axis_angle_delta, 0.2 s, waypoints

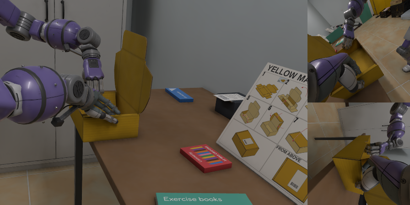R 471 -128 822, 80 1 -61, -1 100 0, 4, tips 11 35 124, 21 54 125, 4 55 124, -12 51 122. L 450 103 818, 0 0 -100, -2 100 0, 20, tips 17 -31 122, 20 -63 123, 4 -68 123, -12 -75 122. Base. Camera 233 -993 1172, 37 88 -31, 93 -36 8

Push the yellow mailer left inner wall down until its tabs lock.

right position: -0.1 0.2 -0.5; rotation: 0.14 0.95 0.27 0.7; gripper: 0.0; thumb: 0.5 2.2 -0.8; index: -0.1 -1.2 -0.4; middle: 0.0 -0.4 -0.1; ring: 0.0 0.0 0.0
left position: 0.3 -0.3 -1.8; rotation: -0.87 -0.01 -0.50 0.2; gripper: 0.6; thumb: -0.1 -0.7 -0.1; index: 0.0 -0.2 0.1; middle: 0.0 -0.1 0.1; ring: 0.0 0.6 0.0
base: 0.0 0.0 0.0
